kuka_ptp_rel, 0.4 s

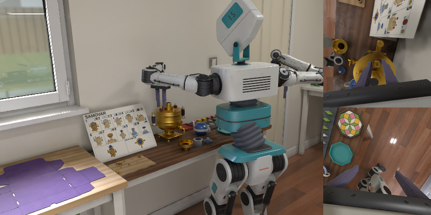R joints 137 100 -103 143 -67 115 -73, 221 -360 299, 0 0 -100, -85 -53 0, 128. L joints 101 46 -97 81 97 -92 -20, 534 294 243, 0 0 -100, 82 58 0, 34. Torso joints 356. Base. Camera -1276 957 730, 91 -33 -25, -35 -93 -4

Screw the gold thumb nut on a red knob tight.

R: PTP_REL {A1 0.14, A2 -0.16, A3 0.18, A4 -0.12, A5 0.31, A6 0.15, A7 0.12}
L: PTP_REL {A1 1.86, A2 -0.22, A3 -2.51, A4 0.05, A5 1.31, A6 0.94, A7 44.77}
SET_torso({t1 -1.4})
